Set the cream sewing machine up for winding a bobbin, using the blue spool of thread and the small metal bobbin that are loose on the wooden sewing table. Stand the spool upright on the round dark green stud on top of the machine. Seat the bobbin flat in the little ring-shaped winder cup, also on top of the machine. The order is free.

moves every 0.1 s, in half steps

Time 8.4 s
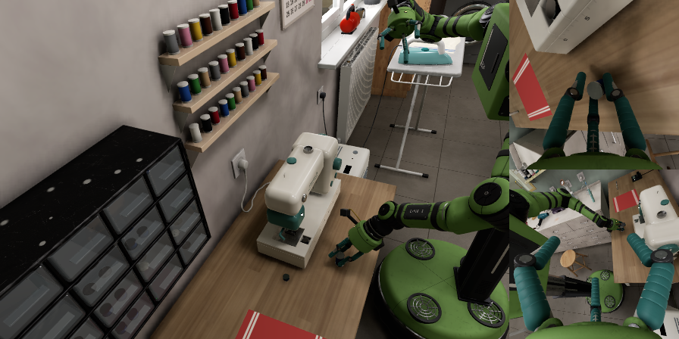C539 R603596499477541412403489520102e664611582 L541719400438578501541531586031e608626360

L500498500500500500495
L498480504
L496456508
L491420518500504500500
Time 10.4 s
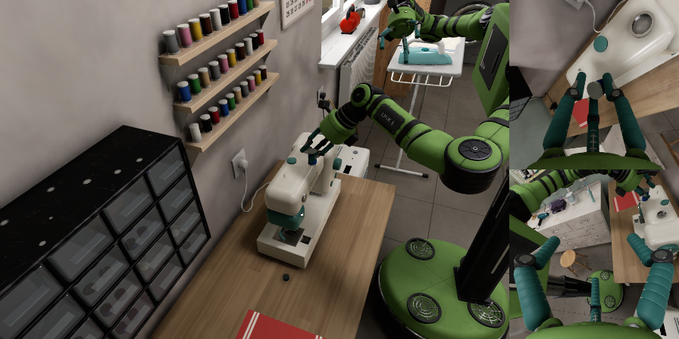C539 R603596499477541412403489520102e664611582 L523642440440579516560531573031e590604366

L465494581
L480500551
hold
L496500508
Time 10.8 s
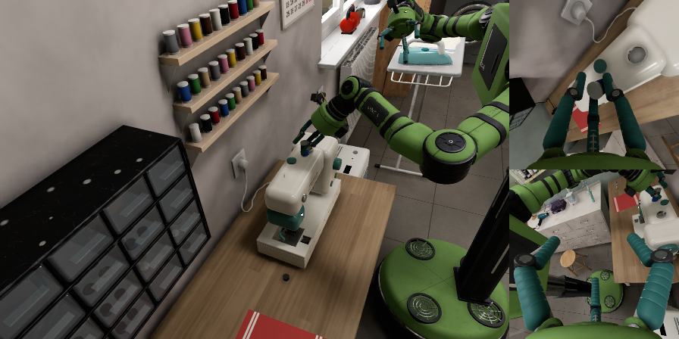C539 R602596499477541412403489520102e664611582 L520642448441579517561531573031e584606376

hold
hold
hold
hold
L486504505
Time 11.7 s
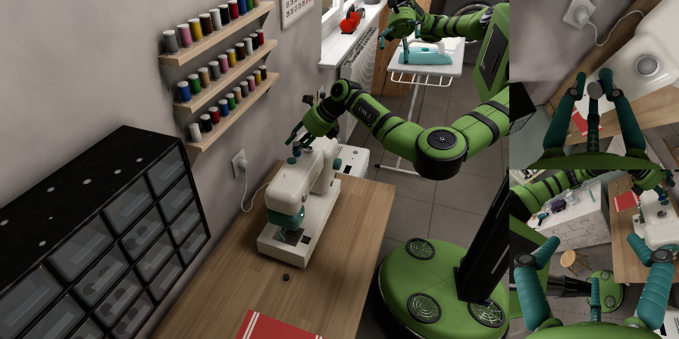C539 R603596499477541412403489520102e664611582 L513644451441579517561531573031e582607380

L463532514
L480528507
L492522502
L498514500
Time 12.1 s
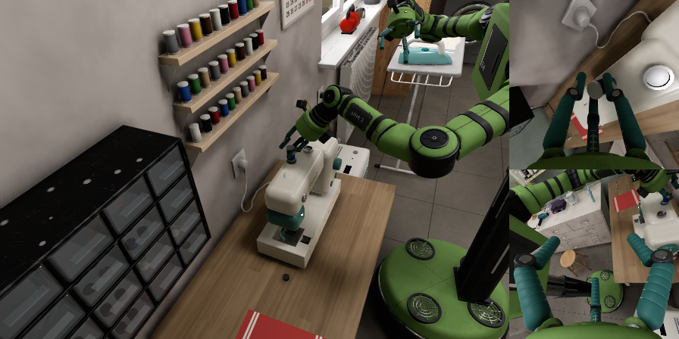C539 R603596499477541412403489520102e664611582 L509648452440579517561531573031e581608384

hold
hold
hold
L500504500500500500524
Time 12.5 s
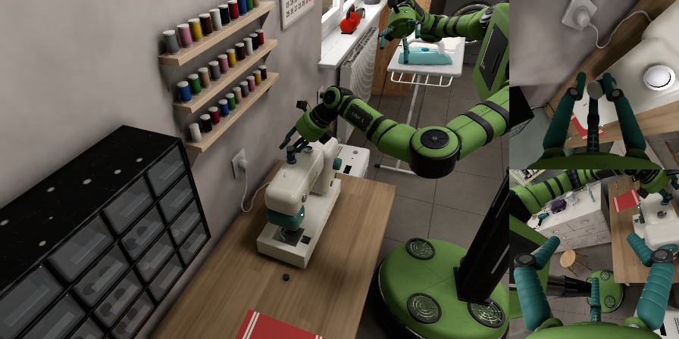C539 R603596499477541412403489520102e664611582 L509648452440578517561531573031e581609384

hold
hold
hold
hold
hold
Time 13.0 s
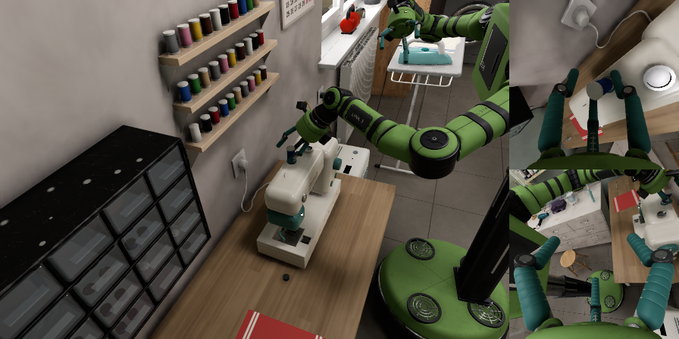C539 R603596499477541412403489520102e664611582 L509649452440578517561531573055e581609383

L504490498
L512472497
L521450483502498498500
L530430463508492494500
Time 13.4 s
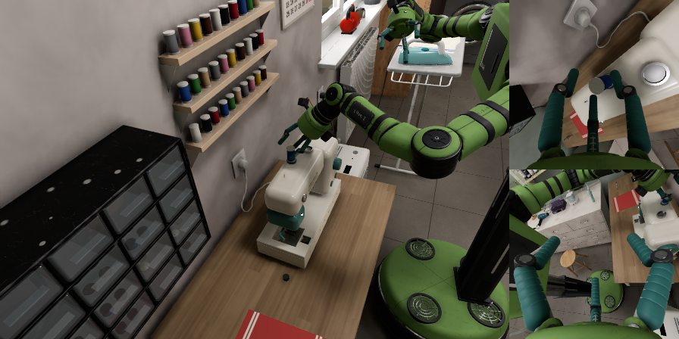C539 R602596499477541412403489520102e664611582 L511645451440578517561531573055e581608382

L526430441514484491500
L517448427523476487500
L503470420529470485500
L493492418533468483500
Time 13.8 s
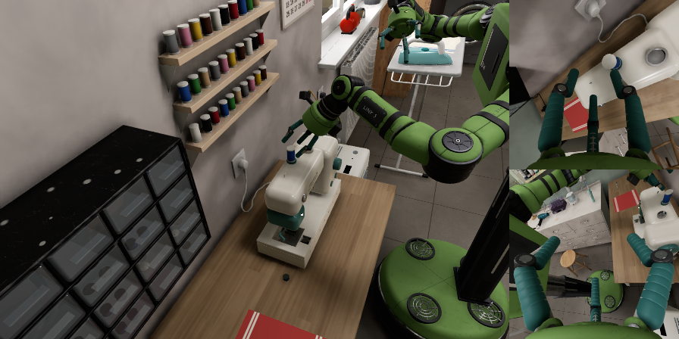C539 R603596499477541412403489520102e664611582 L514637440443580519553518583055e584604374

L485504417535466481500
L483508417535466481500
L481508419535464481500
L483510419535464481500
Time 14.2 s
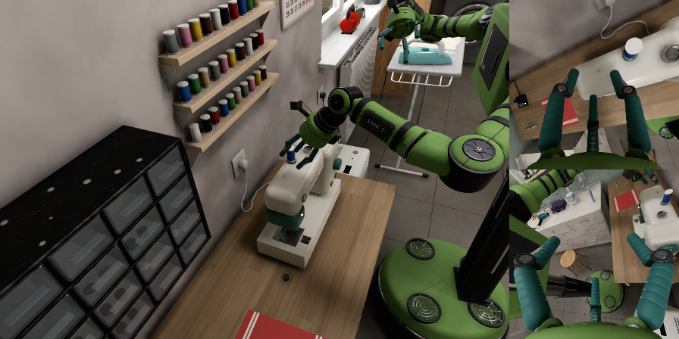C539 R603596499477541412403489520102e664611582 L511638428447581524538497592055e589603366

L483512419535464481500
L483516419533464481500
L483520421533464481500
L483526423533466481500
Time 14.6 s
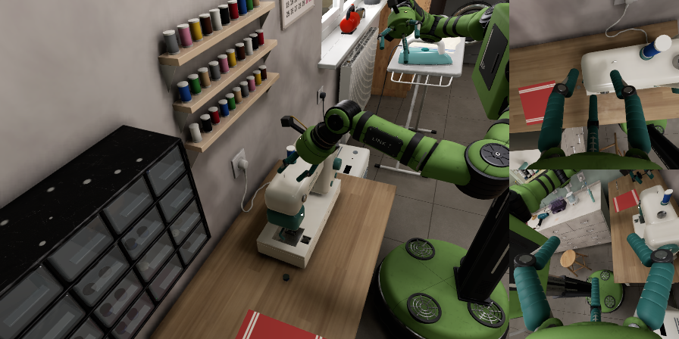C539 R603596499477541412403489520102e664611582 L509640416450582529519478596055e594603361

L485532425535466483500
L485540427535464483500
L487546431535464483500
L487550433535464481500
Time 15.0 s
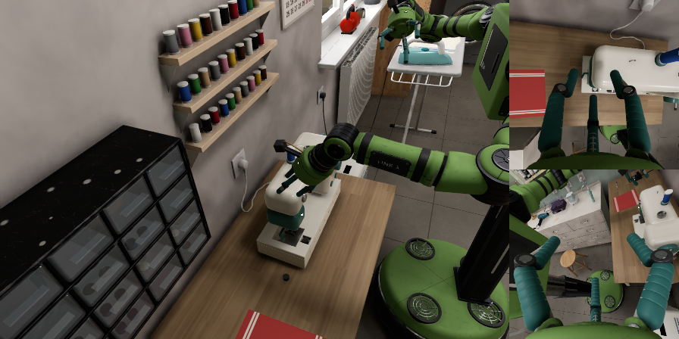C539 R603596499477541412403489520102e664611582 L507646405452581535499460592055e597604357

L489554437533464481500e514504489
L490558442533464481500e512510493
L492562446533464481500e510514496
L492566448535464483500
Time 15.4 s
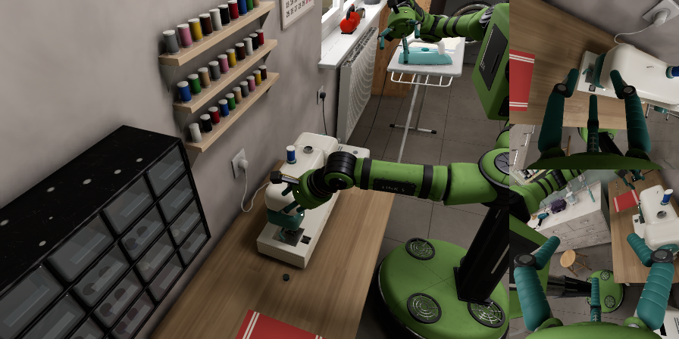C539 R603596499477541412403489520102e664611582 L505655396453579540477445581055e599605356

L492568452535466483500
L492570454535466483500
L494574458533466481500
L494578460531466483500
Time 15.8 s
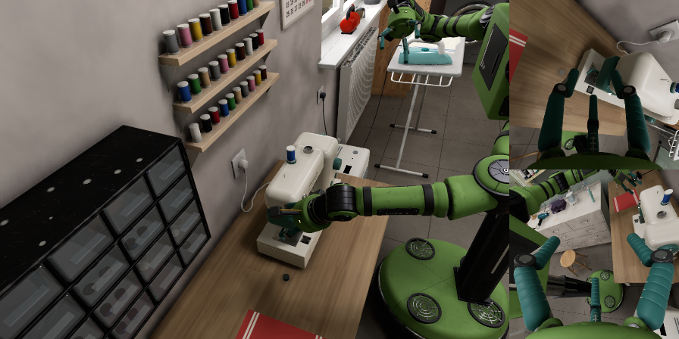C539 R603596499477541412403489520102e664610582 L504666390453575546459435564055e600610358

L496576464527470485500
L497570470518480489500
L499552478510488494500
hold
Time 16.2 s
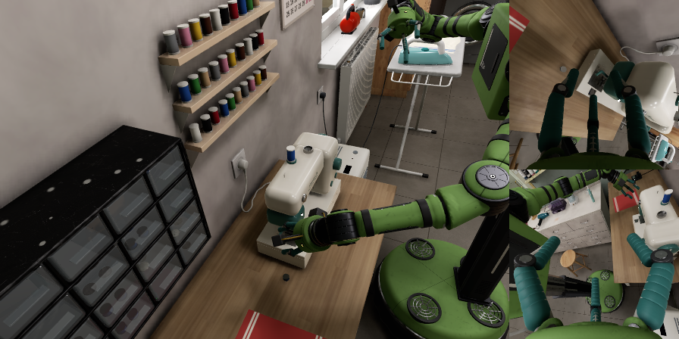C539 R603596499477541412403489520102e664610582 L503676385452573548449432552055e599616362

L500514494
L500506498
hold
hold
hold
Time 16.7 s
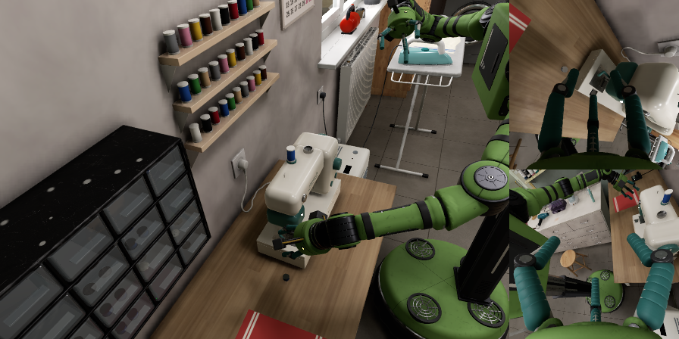C539 R603596499477541412403489520102e664610582 L503677385451573548448432552055e598617362

R500504500 L500504500
R500512500e500512500 L500512500e500508498
R500526500e500526500 L500526500e500524498
R500542500e500544500 L500542500e500540498
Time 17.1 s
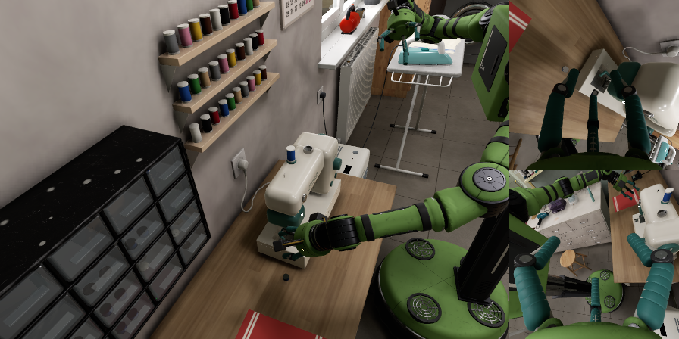C539 R603598499477541412403489520102e664612582 L503678385452573548448432552055e598618362

R500558500e502556500 L498556500e498554502
R498570500e504564500 L498568500e498564506
R500572500e506566500 L500572500e498566506
R500564500e502562500 L500564500e500562502
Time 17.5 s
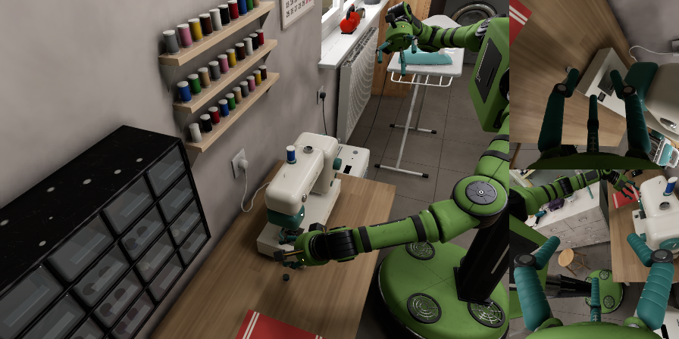C539 R602609499477541412403489520102e665621582 L503689385452573548448432552055e598626363

R500560500e500560500 L500560500e500560500
R500558500e500558500 L500558500e500560500
R500558500e500558500 L500558500e500558500
R500556500e500556500 L500556500e500556500
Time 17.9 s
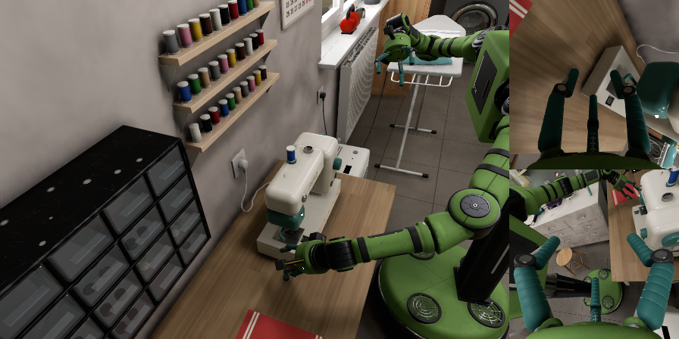C539 R603617499477541412403489520102e665630582 L503698385451573548448432552055e598636363

R500556500e500556500 L500556500e500556500
R500554500e498556500 L500554500e500556498
R500558500e500558500 L500558500e500558500
R500558500e500558500 L500558500e500558500
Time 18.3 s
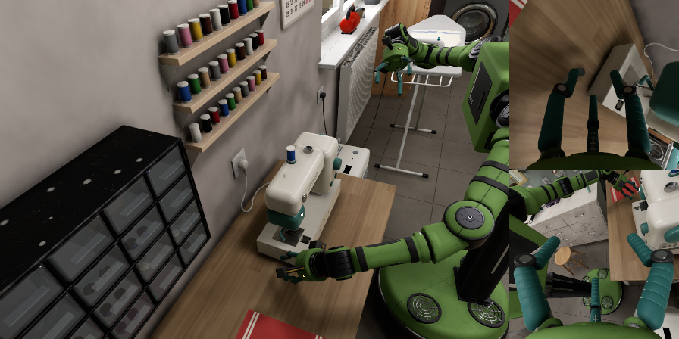C539 R603626499477541412403489520102e665638582 L503707385451573548448432552055e598644363

R500558500e500558500 L500558500e500558500
R500552500e498556500 L500552500e500554498
R500542500e494550500 L500542500e502548492
R500526500 L500526500
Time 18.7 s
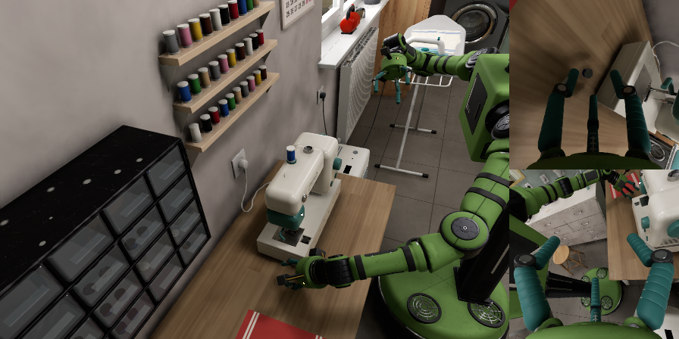C539 R602634499477541412403489520102e665647582 L503714385452573548448432552055e598652363

hold
L500504500
hold
hold
L494514508502500500486
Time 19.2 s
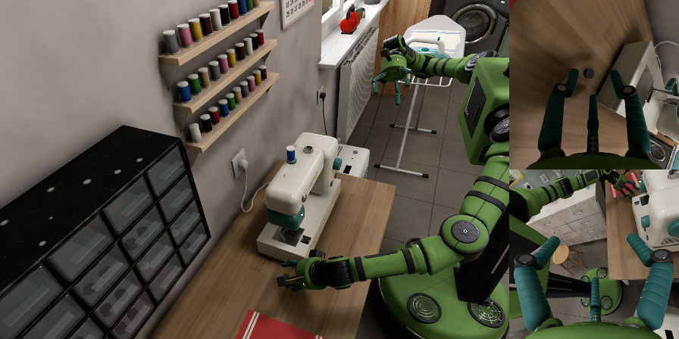C539 R603634499477541412403489520102e664649582 L503715385451573548448432552055e598654362

L487524513
L479534521
L475536525
L479534523500498498500
